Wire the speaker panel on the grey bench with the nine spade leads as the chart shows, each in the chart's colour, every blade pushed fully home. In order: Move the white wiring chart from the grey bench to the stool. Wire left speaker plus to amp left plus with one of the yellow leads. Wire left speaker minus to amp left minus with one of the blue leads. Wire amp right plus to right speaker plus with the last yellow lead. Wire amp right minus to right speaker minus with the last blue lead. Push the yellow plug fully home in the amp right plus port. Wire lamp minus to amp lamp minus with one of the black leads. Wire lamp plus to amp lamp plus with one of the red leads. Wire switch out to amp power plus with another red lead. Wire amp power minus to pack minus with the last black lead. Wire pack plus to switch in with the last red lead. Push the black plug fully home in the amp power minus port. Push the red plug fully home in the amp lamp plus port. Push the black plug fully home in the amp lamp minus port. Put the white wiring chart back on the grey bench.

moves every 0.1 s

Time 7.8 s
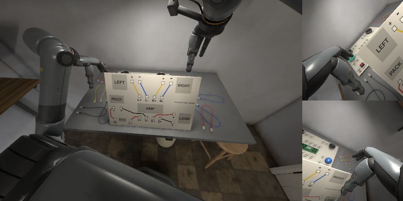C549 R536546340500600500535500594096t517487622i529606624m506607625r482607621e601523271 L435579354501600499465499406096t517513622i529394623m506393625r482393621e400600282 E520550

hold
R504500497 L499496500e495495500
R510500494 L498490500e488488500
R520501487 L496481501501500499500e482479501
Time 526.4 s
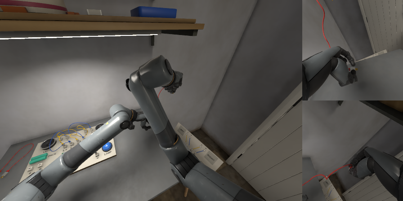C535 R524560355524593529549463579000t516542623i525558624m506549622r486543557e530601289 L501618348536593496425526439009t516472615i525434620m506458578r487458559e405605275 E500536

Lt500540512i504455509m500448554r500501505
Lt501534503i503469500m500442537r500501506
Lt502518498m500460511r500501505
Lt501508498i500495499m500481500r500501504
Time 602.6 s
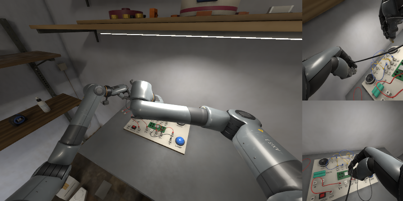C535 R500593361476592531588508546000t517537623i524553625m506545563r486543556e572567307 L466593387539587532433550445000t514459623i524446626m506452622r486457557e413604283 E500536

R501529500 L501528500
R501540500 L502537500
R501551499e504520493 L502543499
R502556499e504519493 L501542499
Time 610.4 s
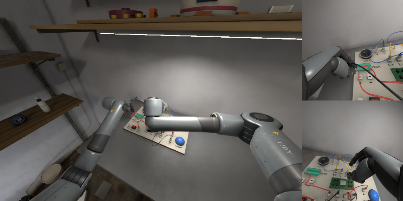C535 R509604368486593533564483575011t517528624i525566625m506544575r487540566e584566303 L466629392534594504496505400000t514459623i524446626m506452622r486457557e429612281 E500536

R510500510508479485500 L508517496489487499500
R511502510508479486500 L510513494493491499500
R510508509509480487500 L513508493497495500500
R510517508509480486500e516496490 L515505491e497502497
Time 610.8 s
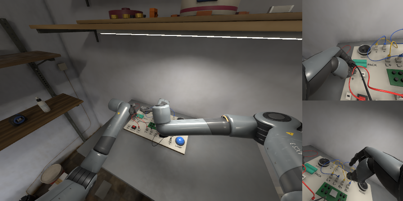C535 R513606372494591540536464586011t517528624i525566625m506544575r487540566e592562300 L470633389535594499508496400000t513459623i524446626m506452622r486457557e434613281 E500536

R509526508507481487500e513499491 L514502492e492500497
R508532507506483489500e511505492 L511502493e497501497
R506531505505487491500e507508494 L509501495
R505524503504491494500e504507496 L507501497
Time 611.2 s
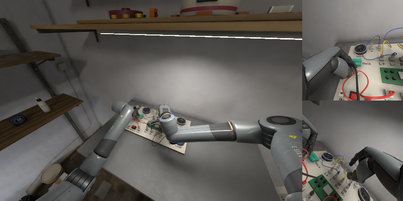C535 R517619375500587549505452587011t517528624i525566625m506544575r487540566e596564297 L475634386535594499508496400000t513459623i524446626m506452622r486457557e433614279 E500536

R502514502502494497500 L504500498499500499500
R501507500
hold
hold
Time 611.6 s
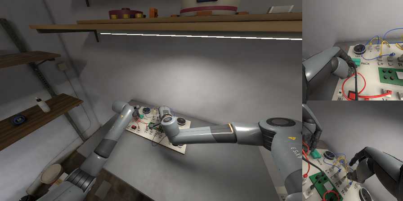C535 R517622376500587549500451587011t517528624i525566625m506544575r487540566e596565296 L476635386536593499508495400000t513459623i524446626m506452622r486457557e433614279 E500536

hold
hold
hold
L500501499501498503500
L499502499502495505500
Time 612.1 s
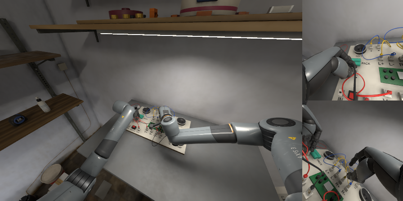C535 R517622376500587549501451587011t517528624i525566625m506544575r487540566e597565296 L476635386534594499510496401000t513459623i524446626m506452622r486457557e434614279 E500536

L499502499503493506500
L500503500503493506500
L500503500502495504500
L500503500
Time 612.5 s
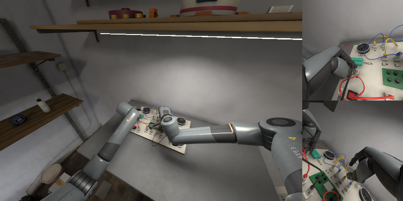C535 R517622376500587549501451587011t517528624i525566625m506544575r487540566e596565296 L475636386527596506519501402000t513459623i524446626m506452622r486457557e435616278 E500536

L500503500
L499503500
hold
hold
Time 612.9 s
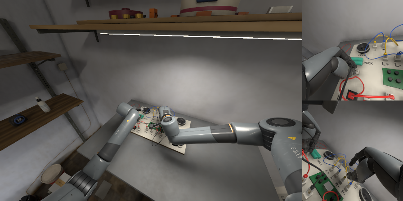C535 R517622376500587549501451587011t517528624i525566625m506544575r487540566e596565296 L475637386527596506519501402000t513459623i524446626m506452622r486457557e435616278 E500536

hold
hold
L500501499
hold
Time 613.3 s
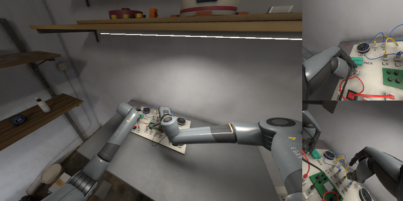C535 R517622376500587549501451587011t517528624i525566625m506544575r487540566e596565296 L475637386527596506519501402000t514459623i524446626m506452622r486457557e435616277 E500536

hold
hold
hold
L500502500
L500503500
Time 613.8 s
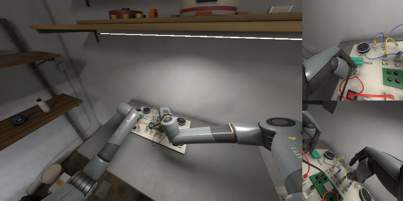C535 R517622376499587549501451587011t517528624i525566625m506544575r487540566e596565296 L475637386527596506519501402000t514459623i524446626m506452622r486457557e435616277 E500536

L500505500
L500508500500500501500
L500509499
L500509499e496500499
